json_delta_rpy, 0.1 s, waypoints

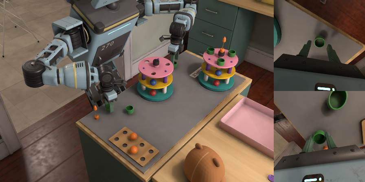R 404 -314 42, 0 0 -100, 97 -26 0, 39. L 403 214 62, 0 0 -100, -25 97 0, 54. Base. Camera 1229 -957 1022, -53 55 -65, 72 69 -1

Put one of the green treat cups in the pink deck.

{"right": {"position": {"x": 9.5, "y": 25.2, "z": 53.8}, "rotation": {"roll": 0.0, "pitch": -0.1, "yaw": 0.0}, "grip": 0.34}, "left": {"position": {"x": -0.4, "y": 0.5, "z": 0.9}, "rotation": {"roll": 0.0, "pitch": -0.1, "yaw": -0.6}}, "base": {"forward": 0.1, "left": 0.1, "turn_left": 0.0}}
